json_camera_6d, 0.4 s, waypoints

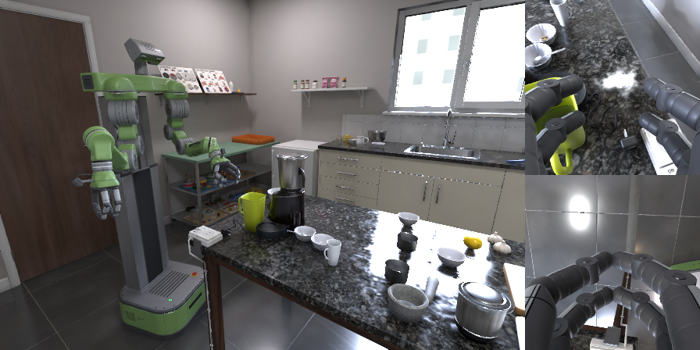R -524 135 925, 7 99 9, -82 1 58, 0, tips 18 -6 146, 18 6 146, -18 7 146, -18 -6 146. L -151 30 1264, 47 73 -50, -83 17 -53, 52, tips 18 34 147, 18 -34 147, -18 -34 146, -18 34 147. Base. Camera 628, -1 -96 -27
{"right": {"position": [-0.524, 0.135, 0.925], "rotation": [-0.573, 0.112, -0.812, -0.816, 0.008, 0.578], "gripper": 0.000, "thumb": [0.018, -0.006, 0.146], "index": [0.018, 0.006, 0.146], "middle": [-0.018, 0.007, 0.146], "ring": [-0.018, -0.006, 0.146]}, "left": {"position": [-0.151, 0.030, 1.264], "rotation": [0.305, -0.664, -0.683, -0.829, 0.168, -0.534], "gripper": 0.052, "thumb": [0.018, 0.034, 0.147], "index": [0.018, -0.034, 0.147], "middle": [-0.018, -0.034, 0.146], "ring": [-0.018, 0.034, 0.147]}, "base": [0.000, 0.000, 0.000]}

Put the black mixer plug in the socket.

{"right": {"position": [-0.524, 0.134, 0.925], "rotation": [-0.573, 0.111, -0.812, -0.816, 0.009, 0.578], "gripper": 0.000, "thumb": [0.019, -0.004, 0.144], "index": [0.018, 0.004, 0.145], "middle": [-0.018, 0.003, 0.144], "ring": [-0.018, -0.003, 0.144]}, "left": {"position": [-0.151, 0.030, 1.265], "rotation": [0.307, -0.664, -0.682, -0.828, 0.167, -0.535], "gripper": 0.051, "thumb": [0.018, 0.034, 0.147], "index": [0.018, -0.034, 0.147], "middle": [-0.018, -0.034, 0.147], "ring": [-0.018, 0.034, 0.147]}, "base": [0.006, -0.084, 0.085]}
